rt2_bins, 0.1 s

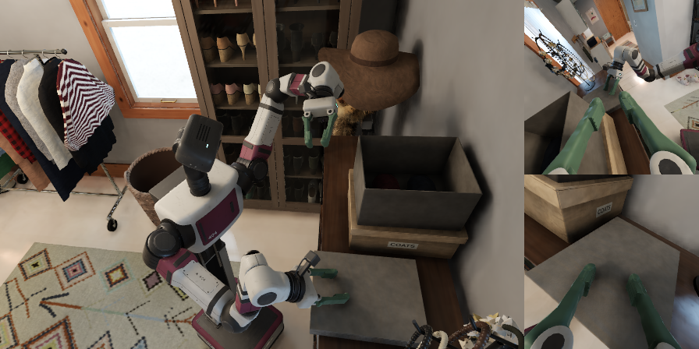R 576 -16 1410, 49 70 -52, 82 -57 0, 50. L 374 200 1629, 43 -82 -37, -90 -36 -26, 25. Camera 725 -377 2193, -49 50 -71, 77 63 -9

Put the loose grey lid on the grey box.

0 127 127 132 129 129 128 126 128 128 128 128 128 128 191
